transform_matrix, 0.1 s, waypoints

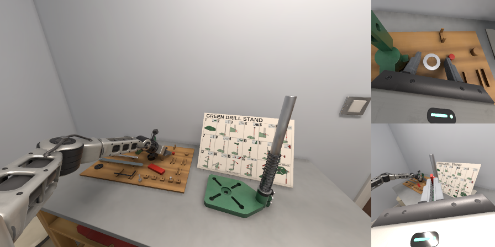R 411 -276 369, 60 80 -3, 80 -60 0, 5. L 681 400 25, 75 -9 -65, -12 -99 0, 58. Base. Head 22 20. Camera 126 35 448, 87 36 -34, 38 -92 0
right matrix: 0.017 0.802 0.597 0.411 0.029 -0.597 0.802 -0.276 0.999 0.003 -0.034 0.369; gripper: 0.005
left matrix: 0.650 -0.122 0.750 0.681 -0.082 -0.993 -0.090 0.400 0.756 -0.003 -0.655 0.025; gripper: 0.058
base: 0.000 0.000 0.000
head: 0.391 0.351

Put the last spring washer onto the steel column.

right matrix: 0.025 0.802 0.597 0.411 0.038 -0.597 0.801 -0.276 0.999 0.003 -0.046 0.369; gripper: 0.000
left matrix: 0.651 -0.130 0.748 0.680 -0.081 -0.991 -0.103 0.402 0.755 0.006 -0.656 0.025; gripper: 0.020
head: 0.386 0.351
